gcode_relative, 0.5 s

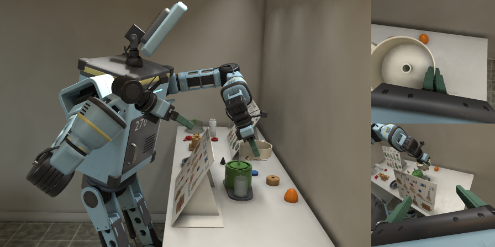R 346 -252 424, 43 71 -56, 86 -52 0, 110. L 530 103 225, 41 9 -91, 24 -97 1, 4. Base. Camera 787 -1248 714, -37 89 -26, 92 39 1

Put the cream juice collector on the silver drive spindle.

T2 G91 G1 X-32.6 Y60.2 Z6.1 A0.1 B0.0 C20.6 S0.1
